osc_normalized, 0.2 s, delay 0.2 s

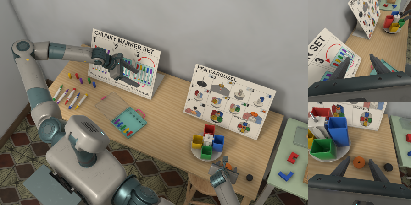R 566 -338 30, 61 16 -77, 26 -97 0, 74. L 598 280 213, 45 -46 -76, -72 -70 0, 80. Base. Camera -186 -591 1775, 39 38 -84, 65 -76 -4

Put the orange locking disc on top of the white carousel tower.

[0.000, 0.000, 0.000, 0.000, 0.000, 0.000, -0.15, 0.000, 0.000, 0.000, 0.000, 0.000, 0.000, -0.25, 0.000, 0.000, 0.000]
